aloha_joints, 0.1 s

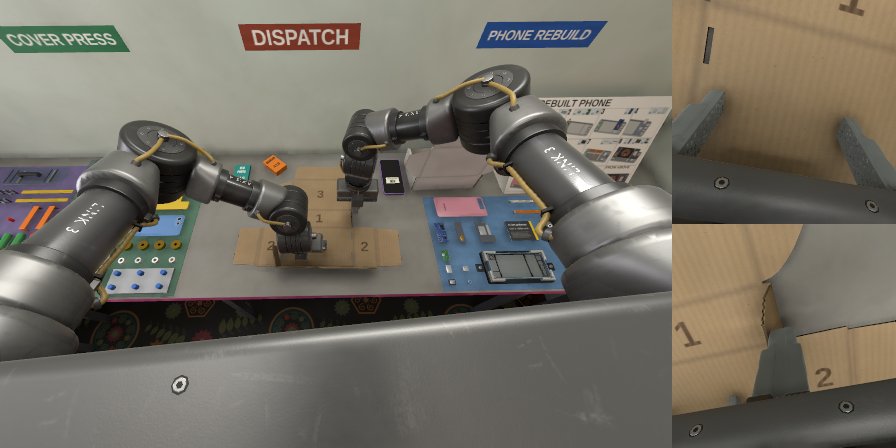R joints 82 7 -119 74 -59 0 -15, 542 -107 65, 0 0 -100, -11 -99 0, 0. L joints 75 2 -126 95 -53 -37 -5, 453 51 17, 32 -4 -95, -11 -99 0, 98. Torso joints 853. Base. Head -6 60. Camera 113 -6 732, 50 -5 -87, -10 -100 0
[1.309, 0.037, -2.195, 1.664, -0.933, -0.643, -0.081, 0.89, 1.427, 0.127, -2.076, 1.289, -1.032, -0.001, -0.257, 0.00, 0.853, 0.000, 0.000, 0.000, -0.099, 1.050]

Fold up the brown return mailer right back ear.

[1.285, 0.030, -2.206, 1.620, -0.907, -0.627, -0.113, 0.89, 1.373, 0.116, -2.074, 1.227, -0.885, 0.022, -0.299, 0.00, 0.853, 0.000, 0.000, -0.001, -0.098, 1.050]
